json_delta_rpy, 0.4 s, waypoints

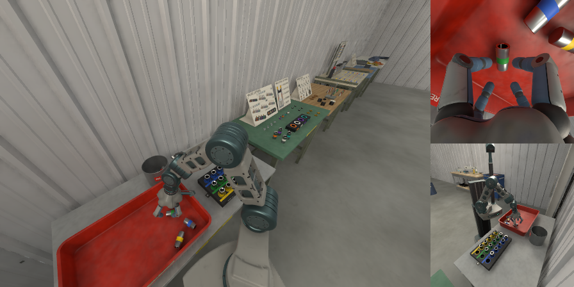R 432 205 867, 7 26 -96, -50 84 19, 62, tips 0 -41 157, 40 0 157, 0 40 157, -40 0 157. Base. Camera 19 129 1561, 72 -31 -63, -39 -92 0

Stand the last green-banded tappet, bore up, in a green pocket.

{"arm": {"position": {"x": -2.6, "y": -8.9, "z": -1.6}, "rotation": {"roll": 4.1, "pitch": -0.9, "yaw": -0.1}, "thumb": {"thumb_x": 0.0, "thumb_y": -0.4, "thumb_z": 0.3}, "index": {"index_x": -0.1, "index_y": 0.0, "index_z": -0.4}, "middle": {"middle_x": 0.0, "middle_y": 0.7, "middle_z": 0.1}, "ring": {"ring_x": -0.7, "ring_y": 0.0, "ring_z": 0.1}}, "base": {"forward": 0.2, "left": 0.1, "turn_left": 0.0}}
